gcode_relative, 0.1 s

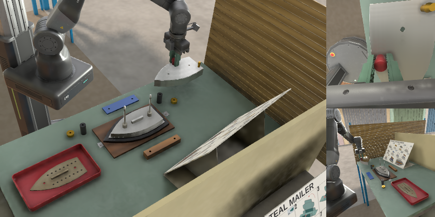R 511 235 107, 0 0 -100, 91 -41 0, 21. Base. Camera 1009 -903 1036, -30 65 -70, 87 48 7

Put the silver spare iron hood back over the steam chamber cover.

G91 G1 X-0.8 Y-10.9 Z19.8 A0.0 B0.0 C0.0 S0.0
